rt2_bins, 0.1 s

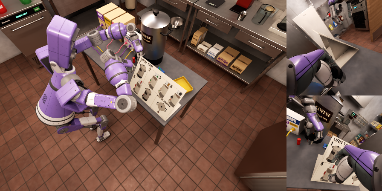R 430 -179 1076, 0 0 -100, 98 -21 0, 38, tips 15 20 124, 24 73 125, 7 73 125, -10 41 66. L 616 -35 995, 0 0 -100, 10 99 0, 37, tips 15 -20 124, 24 -72 125, 6 -72 125, -10 -40 66. Base. Camera 126 -767 1872, 30 40 -87, 80 -60 0

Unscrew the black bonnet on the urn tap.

0 128 128 128 128 128 128 153 128 128 128 128 128 128 128 128 128 128 128 128 128 128 128 128 128 128 199 128 128 128 128 128 127 128 129 127 128 128 128 128 128 128
